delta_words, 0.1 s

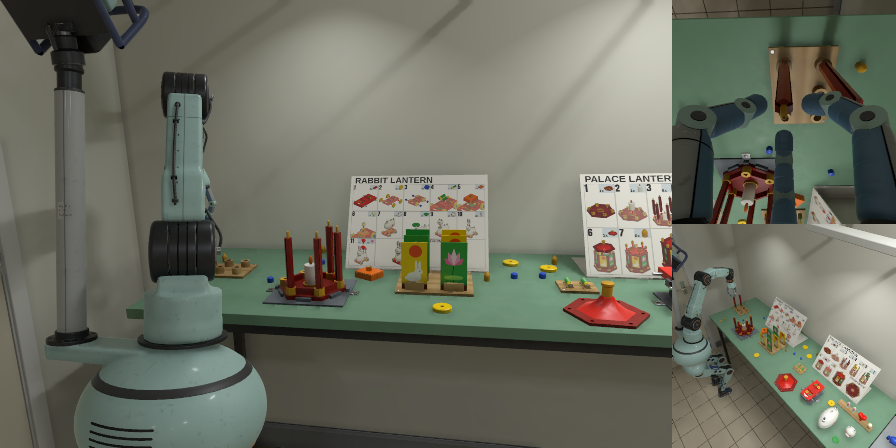R -424 295 1509, 0 100 0, 69 0 73, 35, tips 0 -25 146, 23 13 146, -22 13 147. Base. Camera 1274, -1 21 98, 100 4 0

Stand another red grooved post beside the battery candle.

R down 17 tipaway 0 close 9t500504500i496498500m505497500
